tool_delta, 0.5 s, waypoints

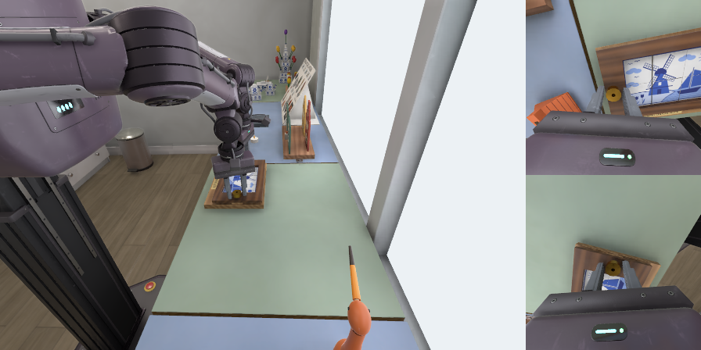R -95 433 579, 0 100 0, -96 0 -29, 34. L -84 433 790, 0 100 -1, -31 0 -95, 33. Base. Camera 482, -2 54 84, 100 4 0

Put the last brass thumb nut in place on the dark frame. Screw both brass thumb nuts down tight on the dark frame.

R500500500501500374500 L500500500500500374500 B500500500
